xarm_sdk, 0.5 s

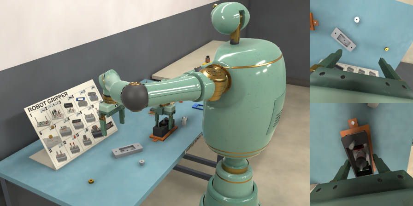R 385 16 45, 0 2 -100, -100 -2 0, 66. L 431 361 187, 1 0 -100, 0 100 0, 110. Base. Camera -373 1303 845, 49 -77 -41, -85 -53 -2
right.set_servo_cartesian([385.4, 15.9, 45.5, -180.0, 1.4, -89.0])
right.set_gripper_position(512)
left.set_servo_cartesian([430.9, 360.7, 186.7, -180.0, 0.4, 179.9])
left.set_gripper_position(850)
base.move(0.0, 0.0, 0.0)

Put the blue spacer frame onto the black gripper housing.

right.set_servo_cartesian([384.2, 13.5, 66.1, -179.7, 1.0, -89.9])
left.set_servo_cartesian([430.9, 360.6, 186.8, -180.0, 0.4, 179.9])
